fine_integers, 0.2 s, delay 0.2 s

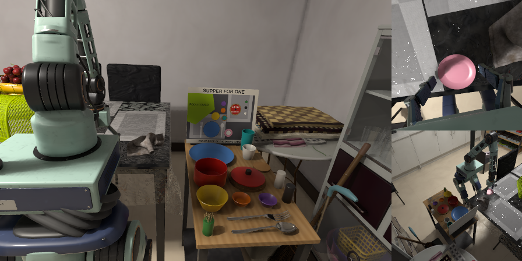R 344 33 772, -1 0 -100, 10 -100 0, 120. Base. Camera -494 -247 1248, 91 -12 -41, -10 -99 6
34375,3250,77223,-31357,-1521,209,12019,0,0,0

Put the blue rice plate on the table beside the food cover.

34698,394,83016,-32151,-1289,206,12022,9,2,1
